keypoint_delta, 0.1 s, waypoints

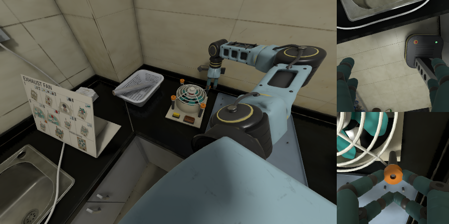R 267 452 563, 14 99 -5, 33 0 94, 19, tips 19 -17 130, 19 18 131, -19 6 126, -19 -4 126. L -396 269 -247, 0 100 0, 67 0 74, 112, tips 19 66 131, 19 -66 131, -19 -66 131, -19 66 131. Base. Head -48 51. Camera 564, 0 78 62, 100 0 0

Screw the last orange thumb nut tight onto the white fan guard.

R499499500476500506494500455t500523489i500465480m500480488r500520488 L501500500 B500500500 E502500
